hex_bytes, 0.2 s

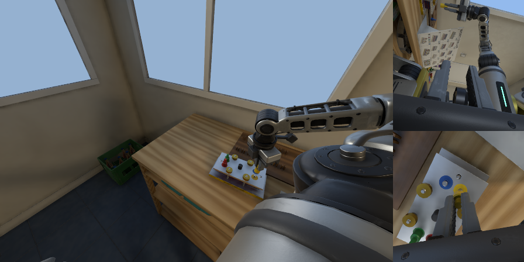R 243 407 330, 18 98 5, 23 0 -97, 10. L -251 325 40, 92 0 40, 0 -100 -1, 25. Base. Camera 1326, 0 59 81, 100 0 0

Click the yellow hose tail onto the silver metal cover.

7F6801874800800800FFF800800800800800800C66800800800
